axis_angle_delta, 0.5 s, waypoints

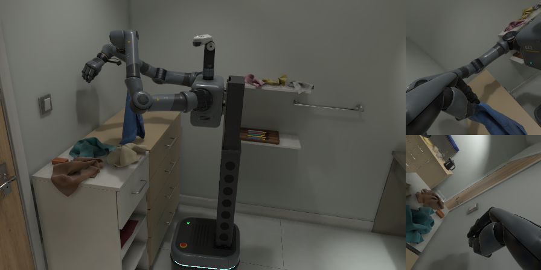R 717 54 1304, 40 19 -90, 15 95 26, 0, tips 17 45 120, 24 56 126, 6 51 126, -13 51 121. L 457 75 1383, -2 -13 -99, 8 99 -13, 0, tips 15 -39 124, 24 -50 125, 6 -52 125, -13 -48 121. Base. Camera -64 1776 1735, 7 -92 -38, -99 -9 5

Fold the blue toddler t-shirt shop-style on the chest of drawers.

right position: 0.1 1.5 1.1; rotation: 0.49 -0.85 -0.19 0.1; gripper: 0.0; thumb: -0.1 -0.2 0.0; index: 0.0 -0.1 0.0; middle: 0.0 0.1 0.1; ring: 0.0 0.0 0.0
left position: 0.1 1.4 1.1; rotation: -0.95 0.30 -0.08 0.1; thumb: 0.7 -3.9 -2.2; index: -0.2 2.3 -1.2; middle: 0.0 1.1 -0.6; ring: 0.0 0.0 0.0
base: 0.1 0.0 0.0
